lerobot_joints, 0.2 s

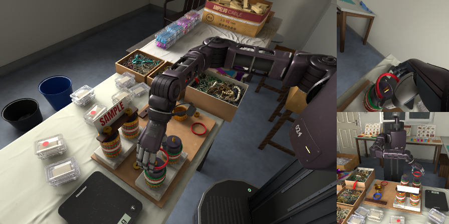R joints 84 28 -86 89 97 -54 -8, 511 41 189, -12 7 -99, 38 93 2, 67, tips 16 1 105, 18 85 105, 4 77 106, -11 85 102, -23 83 88. Torso joints 638. Base. Camera 497 326 693, -1 -68 -73, -99 -7 8
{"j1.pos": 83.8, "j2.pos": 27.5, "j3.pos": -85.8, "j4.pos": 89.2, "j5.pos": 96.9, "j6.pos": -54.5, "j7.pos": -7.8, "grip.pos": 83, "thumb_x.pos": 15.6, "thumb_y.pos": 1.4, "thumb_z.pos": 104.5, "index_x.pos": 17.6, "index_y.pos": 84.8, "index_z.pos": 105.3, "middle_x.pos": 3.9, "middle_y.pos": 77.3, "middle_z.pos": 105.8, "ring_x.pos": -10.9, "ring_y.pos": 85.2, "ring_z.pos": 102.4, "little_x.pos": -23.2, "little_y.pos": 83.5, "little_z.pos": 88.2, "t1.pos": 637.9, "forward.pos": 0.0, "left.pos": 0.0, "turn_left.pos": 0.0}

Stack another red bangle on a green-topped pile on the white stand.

{"j1.pos": 81.6, "j2.pos": 27.3, "j3.pos": -86.0, "j4.pos": 88.1, "j5.pos": 96.3, "j6.pos": -53.1, "j7.pos": -9.3, "grip.pos": 64, "thumb_x.pos": 14.4, "thumb_y.pos": 13.3, "thumb_z.pos": 104.7, "index_x.pos": 17.6, "index_y.pos": 84.6, "index_z.pos": 105.5, "middle_x.pos": 4.4, "middle_y.pos": 64.7, "middle_z.pos": 104.8, "ring_x.pos": -11.0, "ring_y.pos": 85.3, "ring_z.pos": 102.4, "little_x.pos": -23.4, "little_y.pos": 84.9, "little_z.pos": 88.0, "t1.pos": 637.9, "forward.pos": 0.0, "left.pos": 0.1, "turn_left.pos": 0.0}
